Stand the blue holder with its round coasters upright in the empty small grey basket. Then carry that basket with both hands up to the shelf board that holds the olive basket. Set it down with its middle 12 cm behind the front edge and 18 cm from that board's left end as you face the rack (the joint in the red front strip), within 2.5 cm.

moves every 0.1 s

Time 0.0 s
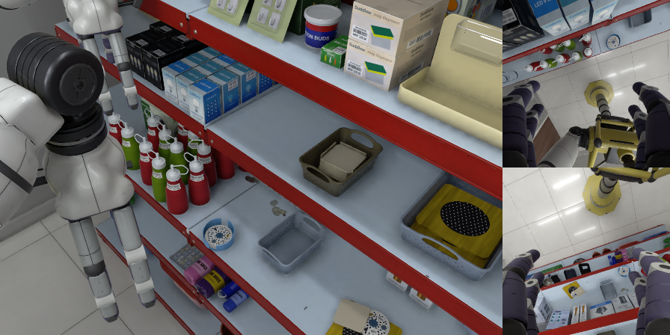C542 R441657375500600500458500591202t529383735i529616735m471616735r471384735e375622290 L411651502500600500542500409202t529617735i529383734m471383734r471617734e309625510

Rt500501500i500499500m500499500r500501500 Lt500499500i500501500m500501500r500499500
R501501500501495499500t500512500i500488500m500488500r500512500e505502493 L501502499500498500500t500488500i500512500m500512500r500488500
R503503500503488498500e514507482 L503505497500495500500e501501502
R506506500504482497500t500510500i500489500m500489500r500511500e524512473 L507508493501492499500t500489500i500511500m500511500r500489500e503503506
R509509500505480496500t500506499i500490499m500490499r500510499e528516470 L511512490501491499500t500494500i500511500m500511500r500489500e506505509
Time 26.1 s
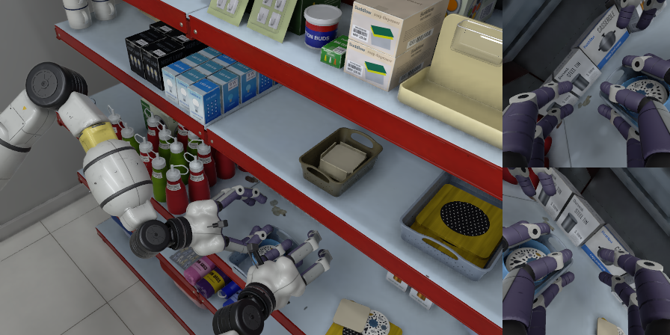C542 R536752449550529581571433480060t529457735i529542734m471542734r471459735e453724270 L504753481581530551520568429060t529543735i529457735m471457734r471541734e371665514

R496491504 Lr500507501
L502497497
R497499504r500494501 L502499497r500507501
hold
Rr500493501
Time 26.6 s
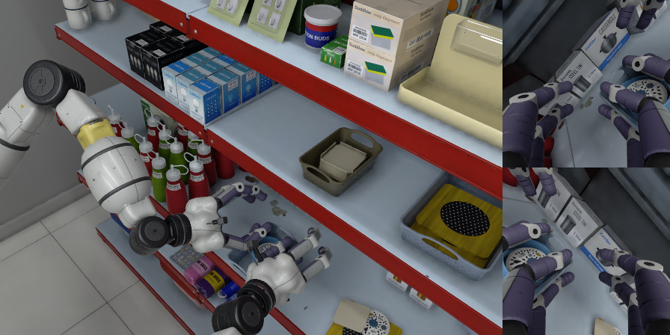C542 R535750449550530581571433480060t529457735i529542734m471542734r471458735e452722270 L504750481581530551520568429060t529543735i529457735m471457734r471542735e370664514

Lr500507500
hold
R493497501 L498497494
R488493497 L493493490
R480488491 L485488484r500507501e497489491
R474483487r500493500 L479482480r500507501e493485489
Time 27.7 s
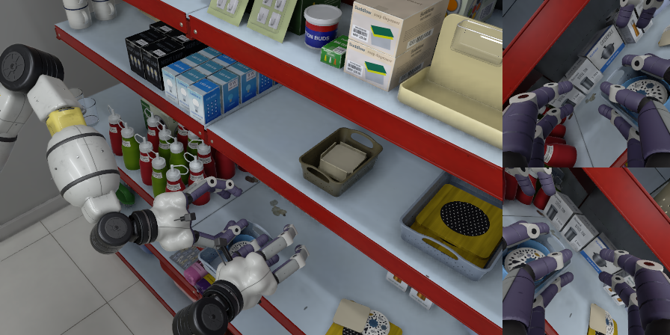C542 R517732437551529581571432480060t529457735i529542734m471542734r471456734e447714254 L485732468581530551520568429060t529543735i529457735m471457734r471542734e358650511

R475450499 L481449492e473479501
R479445503 L485445497e471480504
R482444507501502502500r500495501 L488444501498499498500e471483506
R486445510 L491445504e472485507
R487444512502502502500 L493443506r500508502e473487507
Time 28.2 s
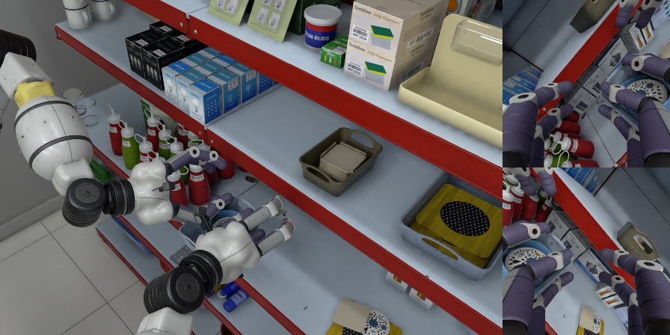C542 R508706437551530580571432480060t529457735i529542734m471542734r471457735e442697255 L477706469581530550519568429060t529543735i529457735m471457734r471542734e342641515

R487443511r500496500 L492444505e474489506
R488444511 L493445505e476490505
R489445513 L494445507498499498500r500508501e487500513
R491445514502503501500 L496444508e492505517
R498449521 L504451516
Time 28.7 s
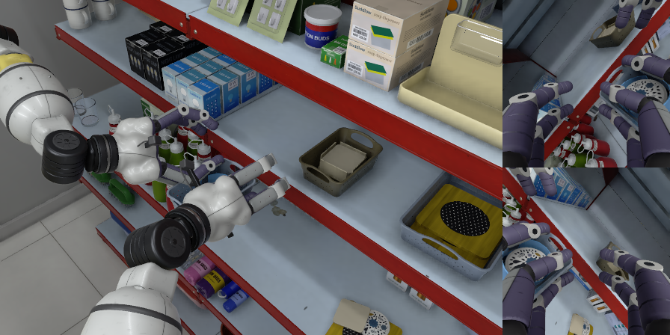C542 R504678441551530580571433480060t529457735i529542734m471542734r471458734e438683262 L473678473581531550518568428060t529543735i529457735m471457734r471543735e331639523

R508454528 L514455523r500507500
R520467536 L526468531
R530483541r500494501 L535483535
R536494543 L541494537e512512510
R537500542 L542500536499499496500e514512508
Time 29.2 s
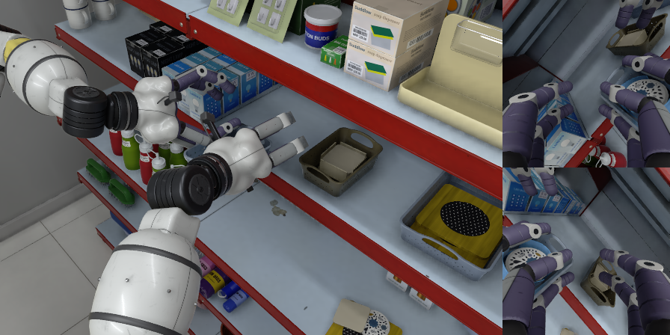C542 R516664458551532580572433481060t529457735i529542734m471542734r471459734e440679285 L485664490581532550517567428060t529543735i529457735m471457734r471543735e332643529

R537500542 L541500536e516514508
R537500542r500492501 L541502536r500506500e517515507
R536501541 L540503535e517515506
R533501538 L537502532e517514504
R529500534 L534501528e516512503
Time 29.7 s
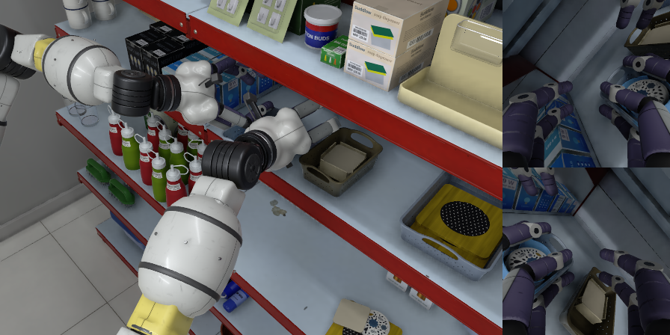C542 R536665477550531581572433481060t529457735i529542734m471542734r471459734e441686314 L505665509581532550518567428060t529543735i529457735m471457734r471544735e339650533

R526500531r500491501 L530502524r500505500
R522499527 L526502520
R517501524 L521502516
R512501518 L517503511r500504501
R506503513 L511505505
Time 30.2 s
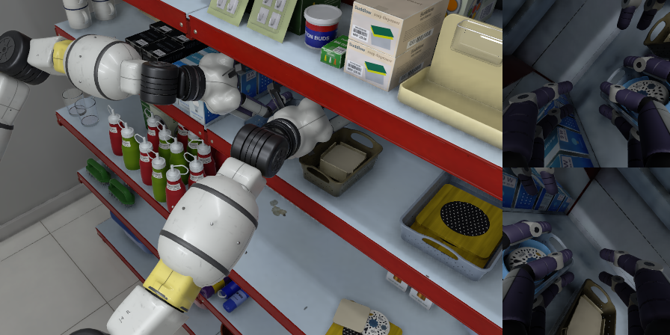C542 R548667488551531581572433480060t529457735i529542734m471542734r471458735e437690337 L517666521581531549518567428060t529543735i529457735m471457734r471544734e345655534

R501504508 L506506500
R499505506r500491501 L503506498r500504501
R498504505 L503506497
R498503504
hold
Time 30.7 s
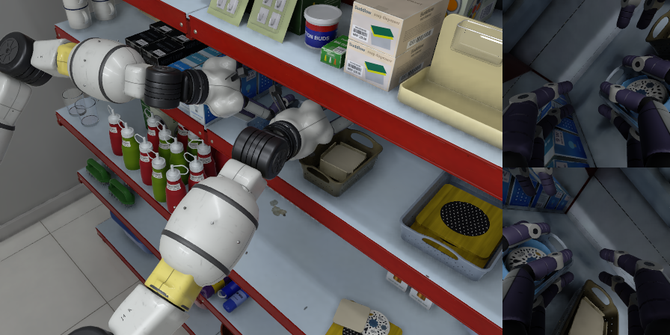C542 R549669489552530580571433479060t529457735i529542734m471542734r471457735e437691338 L518669522582530549518567428060t529543735i529457735m471457734r471542735e346656535

hold
Rr500493501
Rr500494501
R498499503 L500499498
R501497500 L498497501
R503496496r500495501 L495495503
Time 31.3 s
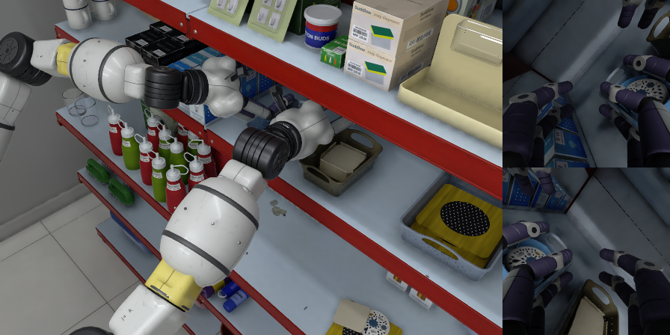C542 R549669489552529580571433478060t529457735i529542734m471542734r471452736e437691338 L517669522582530550519567428060t529543735i529457735m471457734r471545735e345656536

R503494492r500497500 L492493503
R499493488r500503499 L488493499r500499500
R491491484r500505499 L483492491r500497499
R482492480r500505499 L478493482r500496499e488489497
R473494473 L472494474e486486495
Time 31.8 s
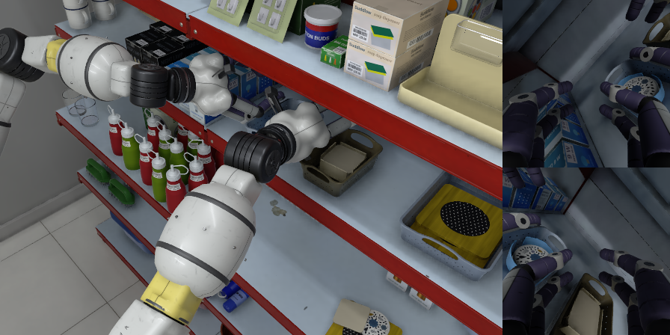C542 R545665482554529579571433476060t529457735i529542734m471542734r471456735e440689327 L509665518582529550520566428060t529543735i529457735m471457734r471544735e341654537

R467497467r500502500 L467497467e485486494
R463498463 L464499464e485486493
R462498463r500501500 L463499463e486485492
R461498462 L461498463e486485491
R460498462 L460498462e487485489
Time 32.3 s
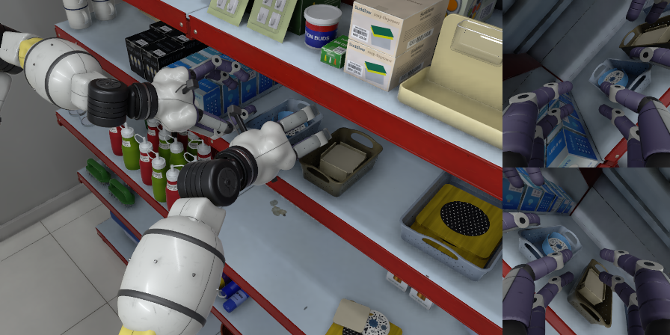C542 R526664463555527579570433475060t529457735i529542734m471542734r471457735e442682295 L490664500582528550521566428060t529543735i529457735m471457734r471543734e332647535

R461499462 L461499462e487485487
R462498464 L463499463e488484485
R466498467 L466499468e490486486
R472498474 L472499474e493488488
R481499482 L481500482e496491490
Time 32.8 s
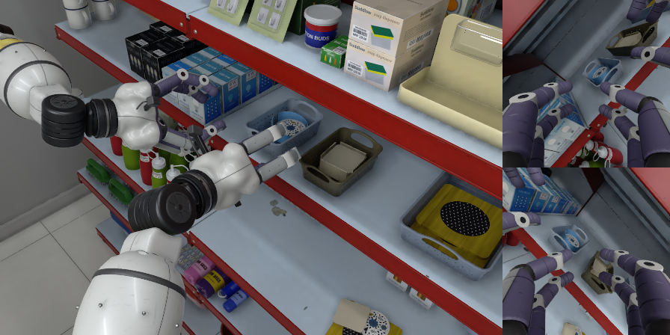C542 R508664446554528580570433476060t529457735i529542734m471542734r471457735e438679272 L472663483582528550521566428060t529543735i529457735m471457734r471543734e325640530

R488500489 L488500488
R495500495 L495500494
hold
hold
hold
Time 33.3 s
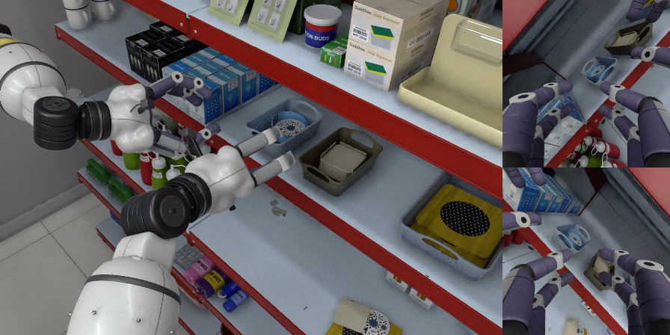C542 R506664444553529580571434477060t529457735i529542734m471542734r471457735e437679268 L470663481581530550520566428060t529543735i529457735m471457734r471543734e325639528

hold
hold
R500500500
hold
hold
